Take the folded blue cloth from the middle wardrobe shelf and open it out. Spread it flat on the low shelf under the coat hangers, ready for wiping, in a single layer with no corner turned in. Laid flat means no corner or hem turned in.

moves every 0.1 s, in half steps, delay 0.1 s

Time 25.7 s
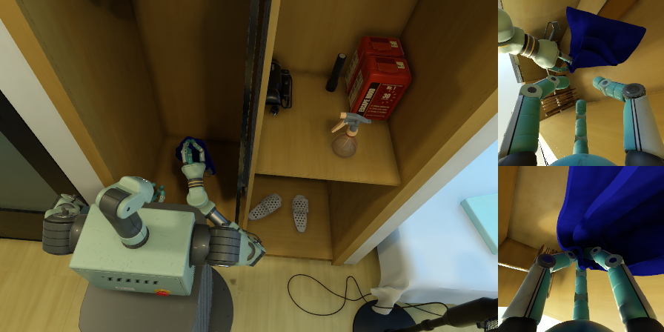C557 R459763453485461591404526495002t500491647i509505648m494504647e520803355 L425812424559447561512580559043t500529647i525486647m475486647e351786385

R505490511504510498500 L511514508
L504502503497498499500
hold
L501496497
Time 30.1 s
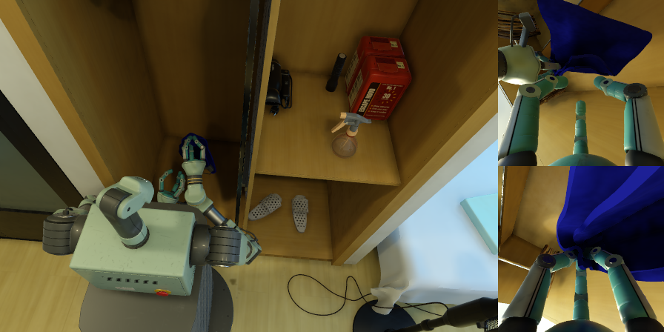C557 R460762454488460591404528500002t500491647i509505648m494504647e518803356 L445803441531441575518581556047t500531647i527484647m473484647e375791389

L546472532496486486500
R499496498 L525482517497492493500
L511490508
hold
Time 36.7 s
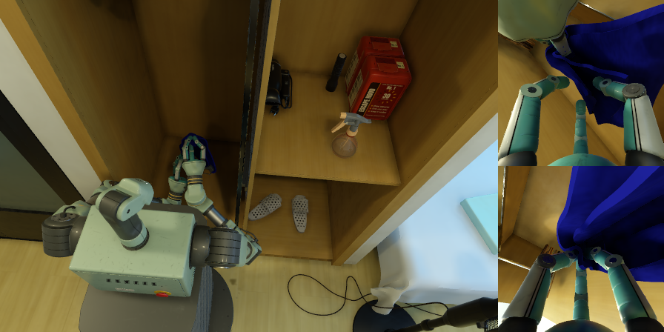C557 R461762454488459591404528500002t500491647i509505648m494504647e518803356 L451792451525436572593537500043t500529647i525486647m475485647e386783400

hold
hold
hold
hold
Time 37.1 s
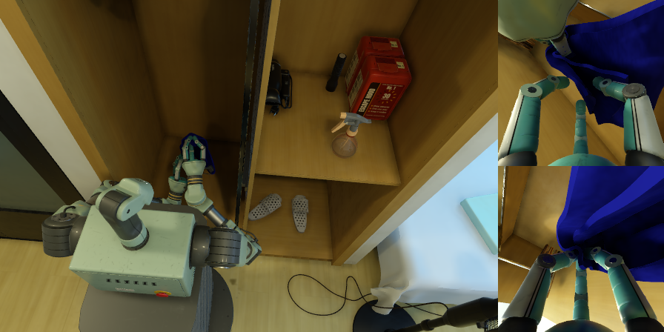C557 R461762454488459591404528500002t500491647i509505648m494504647e518803356 L451792451525436572593537500043t500529647i525486647m475485647e386783400

hold
hold
hold
hold
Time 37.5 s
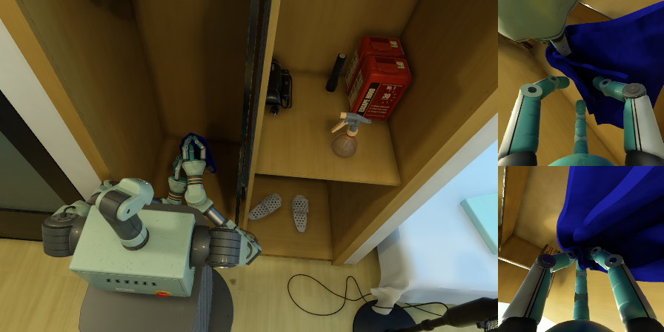C557 R460762454488459591404528500002t500491647i509505648m494504647e518803356 L451792451525436572593537500043t500529647i525486647m475485647e386783400

hold
hold
hold
hold
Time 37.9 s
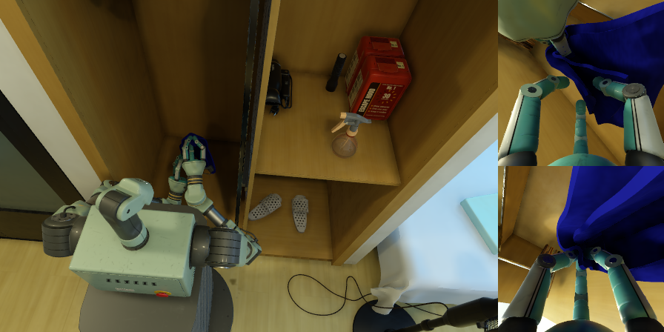C557 R460762454488459591404528500002t500491647i509505648m494504647e518803356 L451792451525436572593537500043t500529647i525486647m475485647e386783400

hold
hold
hold
Le496502497
Le490512487
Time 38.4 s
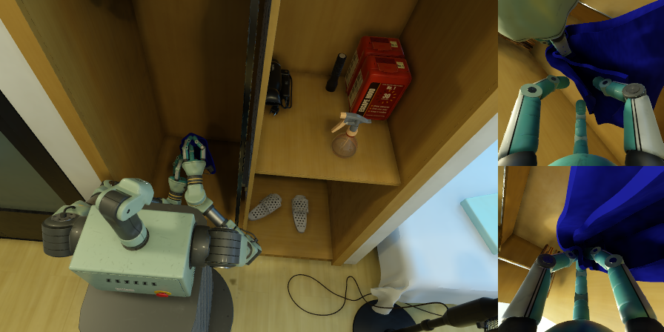C557 R461762454488459591404528500002t500491647i509505648m494504647e518803356 L451792451525436572593537500043t500529647i525486647m475485647e386783400

Le483522477
L498498496e482528471
Le485526472
R499494494 L499494494
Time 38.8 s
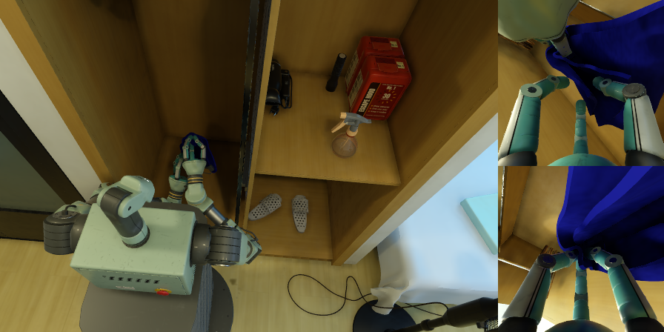C557 R460762455488460591404528500002t500491647i509505648m494504647e518803356 L451792452525436572593537500043t500529647i525486647m475485647e383786396

R500496496
hold
hold
hold
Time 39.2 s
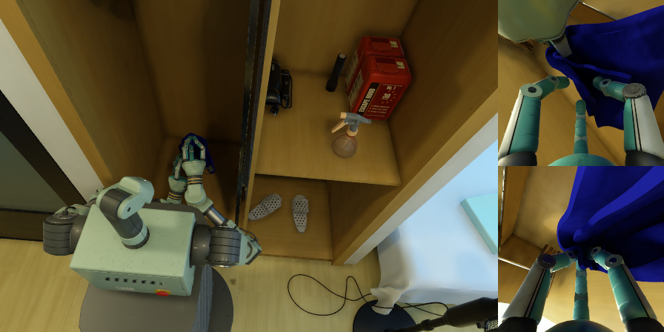C557 R460762454488460591404528500002t500491647i509505648m494504647e518803355 L451792452525435572593537500043t500529647i525486647m475485647e382787395

hold
hold
hold
hold
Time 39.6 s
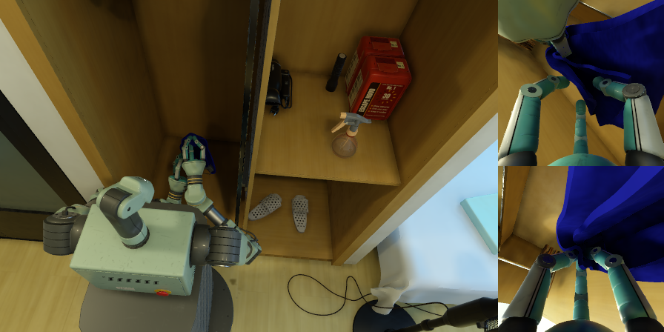C557 R460762454488459591404528500002t500491647i509505648m494504647e518803355 L451792452525435572593537500043t500529647i525486647m475485647e382787395

hold
hold
hold
hold
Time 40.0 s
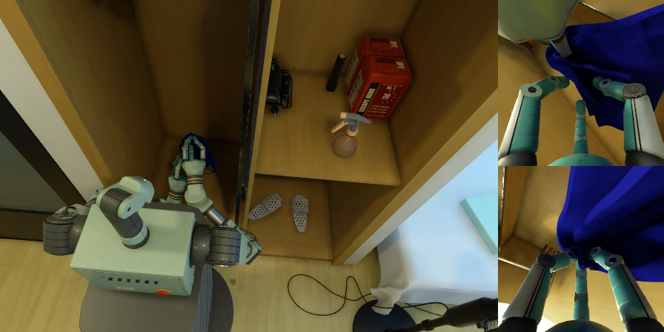C557 R460762454488460591404528500002t500491647i509505648m494504647e518803355 L451792452525435572593537500043t500529647i525486647m475485647e382787395

hold
L499498498
hold
hold
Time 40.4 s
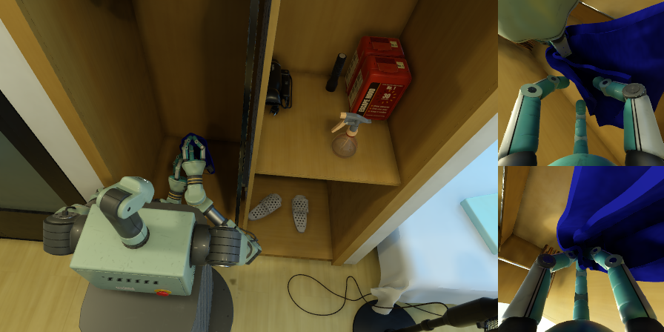C557 R460762454488460591404528500002t500491647i509505648m494504647e518803355 L451792452525435572593537500043t500529647i525486647m475485647e382787395

hold
hold
hold
hold
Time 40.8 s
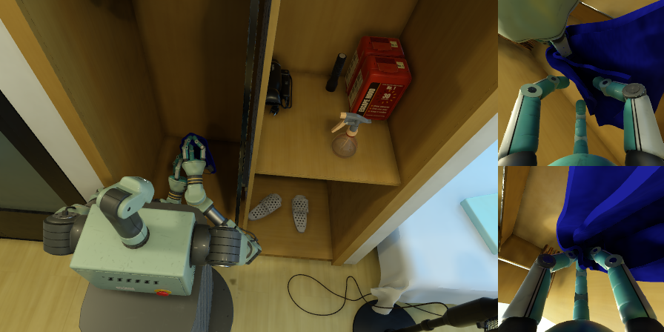C557 R460762454488460591404528500002t500491647i509505648m494504647e518803356 L451792452525435572593537500043t500529647i525486647m475485647e382787395

hold
hold
hold
hold
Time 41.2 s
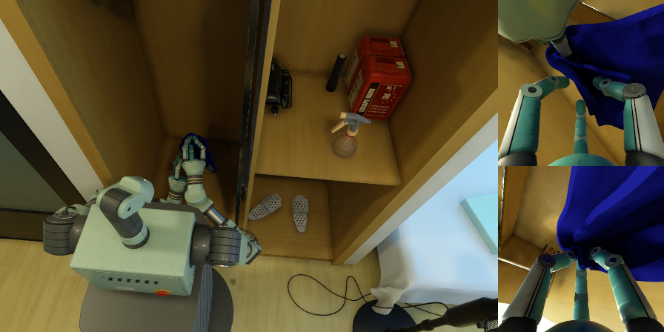C557 R460762454488460591404528500002t500491647i509505648m494504647e518803356 L451792452525435572593537500043t500529647i525486647m475485647e382787395

hold
hold
hold
hold
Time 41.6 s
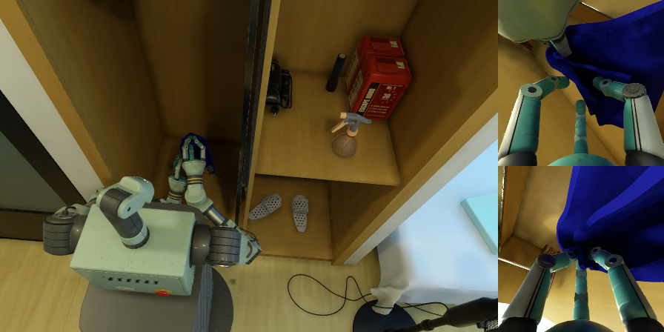C557 R460762454488460591404528500002t500491647i509505648m494504647e518803355 L451792452525435572593537500043t500529647i525486647m475485647e382787395

hold
hold
hold
hold
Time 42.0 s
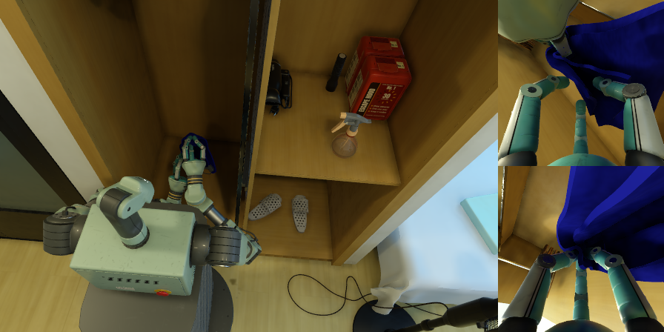C557 R460762454488460591404528500002t500491647i509505648m494504647e518803355 L451792452525435572593537500043t500529647i525486647m475485647e382787395

hold
hold
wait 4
L501490506
L502484514t500496500i496502500m504503500
